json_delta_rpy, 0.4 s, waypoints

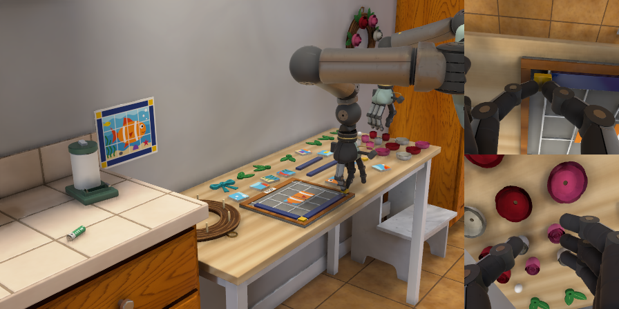R 654 -361 825, 1 1 -100, 15 99 1, 39, tips 0 -29 145, 23 27 146, 0 27 146, -23 27 146. L 455 128 764, 0 0 -100, -14 99 0, 2, tips 0 9 145, 23 -78 145, 0 -11 146, -23 -86 142. Base. Camera -526 1436 1410, 72 -62 -32, -66 -75 -3

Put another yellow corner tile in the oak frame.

{"right": {"position": {"x": 0.0, "y": -0.1, "z": 0.0}, "rotation": {"roll": -0.1, "pitch": 0.0, "yaw": 0.0}, "thumb": {"thumb_x": 0.0, "thumb_y": -0.5, "thumb_z": 0.6}, "index": {"index_x": 0.0, "index_y": 0.6, "index_z": -0.2}, "middle": {"middle_x": 0.0, "middle_y": 0.6, "middle_z": -0.2}, "ring": {"ring_x": 0.0, "ring_y": 0.6, "ring_z": -0.2}}, "left": {"position": {"x": 1.3, "y": -3.4, "z": -5.6}, "grip": 0.00, "thumb": {"thumb_x": 0.0, "thumb_y": -11.3, "thumb_z": -5.2}, "index": {"index_x": 0.0, "index_y": -0.1, "index_z": -0.1}, "middle": {"middle_x": 0.0, "middle_y": 19.4, "middle_z": -9.3}, "ring": {"ring_x": 0.0, "ring_y": -0.7, "ring_z": -0.4}}}
